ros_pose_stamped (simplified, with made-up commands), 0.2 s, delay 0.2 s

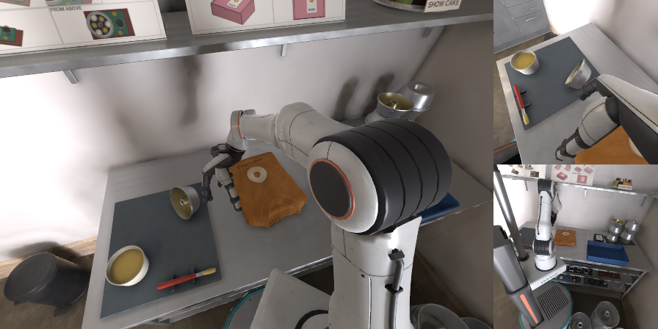R 292 430 1014, -48 -36 -80, 9 88 -46, 136, tips 21 -12 176, 34 145 178, 9 145 178, -14 57 94, -30 56 84. Base. Head 26 50. Camera 10 193 1645, 58 28 -77, 44 -90 0
pose: {position: {x: 0.2920, y: 0.4301, z: 1.0143}, orientation: {x: -0.102, y: -0.943, z: 0.218, w: 0.230}}
gripper: {position: 0.1359}
thumb: {thumb_x: 0.0213, thumb_y: -0.0123, thumb_z: 0.1760}
index: {index_x: 0.0337, index_y: 0.1450, index_z: 0.1783}
middle: {middle_x: 0.0088, middle_y: 0.1448, middle_z: 0.1781}
ring: {ring_x: -0.0139, ring_y: 0.0572, ring_z: 0.0936}
little: {little_x: -0.0301, little_y: 0.0559, little_z: 0.0844}
base: {forward: 0.0000, left: 0.0000, turn_left: 0.000}
head: {pan: 0.455, tilt: 0.873}

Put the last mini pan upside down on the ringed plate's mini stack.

pose: {position: {x: 0.3435, y: 0.5016, z: 0.9996}, orientation: {x: -0.139, y: -0.914, z: 0.046, w: 0.378}}
gripper: {position: 0.1360}
thumb: {thumb_x: 0.0212, thumb_y: -0.0125, thumb_z: 0.1767}
index: {index_x: 0.0338, index_y: 0.1450, index_z: 0.1784}
middle: {middle_x: 0.0087, middle_y: 0.1450, middle_z: 0.1781}
ring: {ring_x: -0.0140, ring_y: 0.0576, ring_z: 0.0932}
little: {little_x: -0.0297, little_y: 0.0558, little_z: 0.0839}
base: {forward: 0.0000, left: -0.0001, turn_left: 0.000}
